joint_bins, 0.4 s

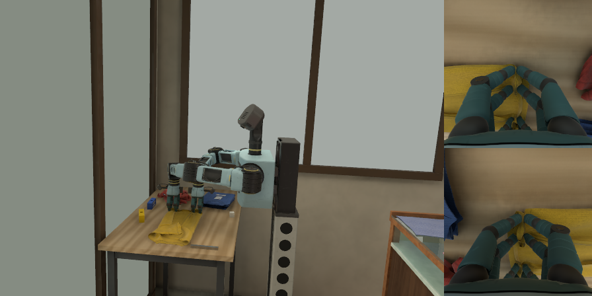R joints 84 48 -95 131 80 -86 -5, 340 -126 818, 1 0 -100, 3 100 0, 1, tips 19 -1 131, 19 16 131, -19 15 130, -19 -4 131. L joints 91 -15 -103 53 -81 80 -24, 472 -129 818, 0 0 -100, -3 -100 0, 0, tips 18 5 132, 19 -12 131, -19 -15 131, -19 6 132. Torso joints 601. Base. Camera 106 1635 1450, 6 -99 -16, -100 -7 4

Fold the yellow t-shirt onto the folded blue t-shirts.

131 126 132 128 134 125 129 1 128 141 118 128 109 113 128 110 114 128 146 112 132 132 130 135 129 131 130 1 128 112 116 128 151 109 128 152 112 128 106 108 128 128 128 128
